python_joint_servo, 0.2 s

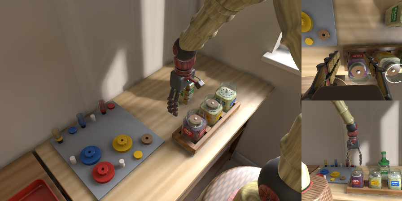R joints 25 6 38 99 -1 37 -25, 476 -212 189, -1 -1 -100, 0 -100 1, 72. Torso joints 338. Base. Camera 101 336 854, 51 -51 -70, -71 -70 -1
arm.servo_j([0.440, 0.109, 0.657, 1.732, -0.016, 0.645, -0.429])
arm.gripper.move(0.072)
torso.move(0.338)
base.move(0.000, 0.000, 0.000)

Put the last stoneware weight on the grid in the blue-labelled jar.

arm.servo_j([0.325, 0.154, 0.682, 1.714, 0.004, 0.591, -0.332])
